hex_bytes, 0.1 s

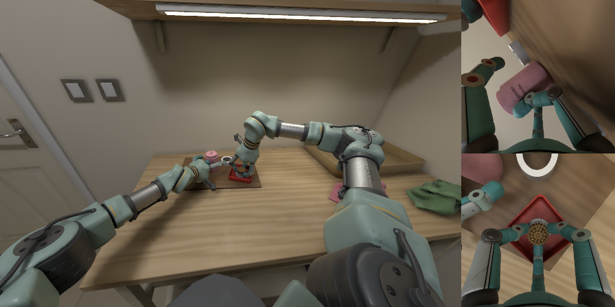R 50 414 541, -17 96 23, 98 16 7, 34, tips 0 -25 146, 22 12 146, -21 12 146. L -92 424 573, 33 42 84, -16 91 -39, 92, tips 0 -28 99, 58 -33 147, -58 -33 147. Base. Head -39 31. Camera 455, 0 52 85, 100 0 0

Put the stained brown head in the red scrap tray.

8037FC7DE800800800DDA8007DA80D84082681A7DA82680D80D81D72E8008008005A4800800800800800800800800800800800800800800
